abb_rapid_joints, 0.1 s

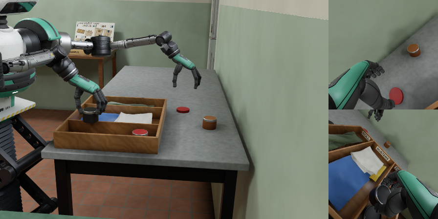R joints 101 31 -93 132 54 -79 79, 379 38 944, 1 0 -100, 90 43 1, 49, tips 14 15 124, 21 79 125, 4 80 125, -12 74 122, -28 75 109. L joints 78 63 -57 79 65 -67 23, 629 431 970, 0 -1 -100, -99 -15 0, 76, tips 15 -1 124, 21 -92 126, 4 -92 125, -13 -92 121, -27 -93 108. Torso joints 226. Base. Camera 946 -954 1325, -27 91 -32, 96 29 3
T_ROB_R: MoveAbsJ [101.2,31.4,-93.2,131.6,53.7,-78.6,79.1], vmax, fine, tool0;
T_ROB_R: g_MoveTo 49.0;
T_ROB_R: Set_thumb [14.4,15.4,124.3];
T_ROB_R: Set_index [21.1,78.6,125.4];
T_ROB_R: Set_middle [3.9,80.3,125.4];
T_ROB_R: Set_ring [-12.3,73.6,122.0];
T_ROB_R: Set_little [-27.9,74.9,109.3];
T_ROB_L: MoveAbsJ [77.7,63.2,-57.4,79.2,64.9,-67.1,22.6], vmax, fine, tool0;
T_ROB_L: g_MoveTo 76.0;
T_ROB_L: Set_thumb [15.1,-1.0,124.4];
T_ROB_L: Set_index [21.3,-91.8,125.7];
T_ROB_L: Set_middle [4.0,-92.3,125.4];
T_ROB_L: Set_ring [-12.6,-92.4,121.2];
T_ROB_L: Set_little [-27.3,-93.1,107.8];
Set_torso [226.4];
Set_base [0.0,0.0,0.0];

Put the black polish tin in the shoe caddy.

T_ROB_R: g_MoveTo 34.2;
T_ROB_R: Set_thumb [16.3,33.4,121.3];
T_ROB_R: Set_index [20.4,67.4,124.0];
T_ROB_R: Set_middle [3.9,74.0,124.2];
T_ROB_R: Set_ring [-12.3,73.4,122.0];
T_ROB_R: Set_little [-27.8,74.7,109.4];
T_ROB_L: Set_thumb [15.1,-1.1,124.4];
T_ROB_L: Set_index [21.3,-92.0,125.7];
T_ROB_L: Set_middle [4.0,-92.6,125.4];
T_ROB_L: Set_ring [-12.5,-92.6,121.2];
T_ROB_L: Set_little [-27.3,-93.6,107.7];
Set_base [-1.2,3.6,-5.1];
